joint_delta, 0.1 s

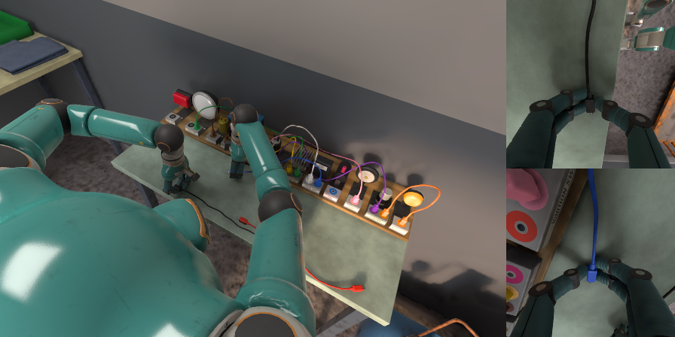R joints 73 -1 -38 51 -135 96 18, 497 92 16, -6 9 -99, -85 -53 1, 8, tips 0 -12 144, 12 13 145, -12 14 145. L joints 54 58 -59 125 -116 95 -108, 342 209 16, 1 9 -100, -100 3 -1, 8, tips 0 12 144, 12 -13 145, -12 -13 146. Torso joints 476. Base. Camera 12 -221 729, 57 29 -77, 50 -86 5

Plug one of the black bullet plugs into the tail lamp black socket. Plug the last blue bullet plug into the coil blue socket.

R500500500499500497499492t500505498i500494499m500494498 L500500499499501500499492t500493498i500504499m500507498 B500500500
